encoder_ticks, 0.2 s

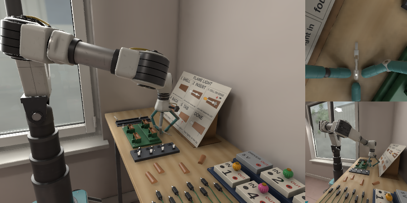R joints 79 30 -104 101 74 -73 -102, 552 -66 -21, 0 0 -100, -100 4 0, 20, tips 0 -16 167, 14 9 167, -14 8 168. Torso joints 362. Base. Camera 169 -924 492, 34 88 -33, 93 -36 0
2950,2385,863,3199,2896,1222,884,20,0,-16,167,14,9,167,-14,8,168,362,0,0,2048

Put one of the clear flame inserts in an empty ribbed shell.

2949,2385,863,3198,2896,1222,884,10,0,-11,167,10,5,167,-9,6,168,361,0,0,2048
